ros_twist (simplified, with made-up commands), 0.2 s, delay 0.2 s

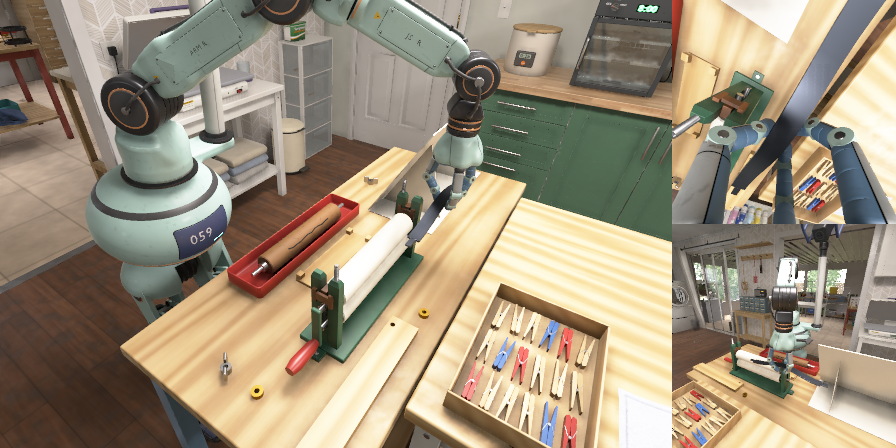R 571 271 177, 1 0 -100, 100 -1 1, 21, tips 0 -20 146, 15 10 146, -15 10 146. Base. Camera 754 -429 598, -45 68 -58, 83 56 2

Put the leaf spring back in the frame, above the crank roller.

twist: {linear: {x: -0.070, y: -0.185, z: 0.138}, angular: {x: 0.01, y: -0.02, z: 0.00}}
gripper: {position: 0.019}
thumb: {thumb_x: 0.000, thumb_y: 0.000, thumb_z: 0.000}
index: {index_x: 0.000, index_y: 0.000, index_z: 0.000}
middle: {middle_x: 0.000, middle_y: 0.000, middle_z: 0.000}
cmd_vel: {linear: {x: 0.000, y: 0.000}, angular: {z: 0.00}}
